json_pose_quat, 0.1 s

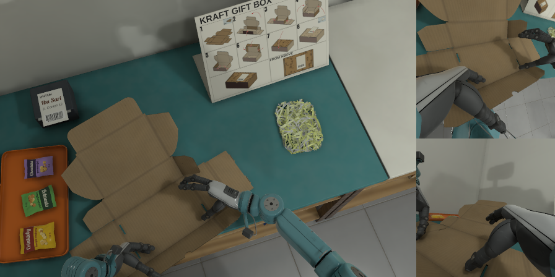R 511 -76 58, 13 78 -61, 77 31 56, 96, tips 15 -12 123, 21 106 124, 4 106 125. L 382 79 70, -44 -76 -48, -71 -3 70, 96, tips 15 12 123, 21 -106 124, 0 -118 122. Base. Camera 185 -13 1338, 36 -12 -93, -30 -95 0
{"right": {"position": [0.511, -0.076, 0.058], "rotation": [0.134, -0.414, -0.797, -0.419], "gripper": 0.096, "thumb": [0.015, -0.012, 0.123], "index": [0.021, 0.106, 0.124], "middle": [0.004, 0.106, 0.125]}, "left": {"position": [0.382, 0.079, 0.070], "rotation": [0.508, 0.719, -0.474, 0.031], "gripper": 0.096, "thumb": [0.015, 0.012, 0.123], "index": [0.021, -0.106, 0.124], "middle": [0.000, -0.118, 0.122]}, "base": [0.000, 0.000, 0.000]}

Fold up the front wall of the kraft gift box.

{"right": {"position": [0.512, -0.076, 0.056], "rotation": [0.133, -0.416, -0.797, -0.418]}, "left": {"position": [0.379, 0.081, 0.067], "rotation": [0.512, 0.720, -0.467, 0.022], "index": [0.021, -0.106, 0.125], "middle": [-0.004, -0.109, 0.125]}}
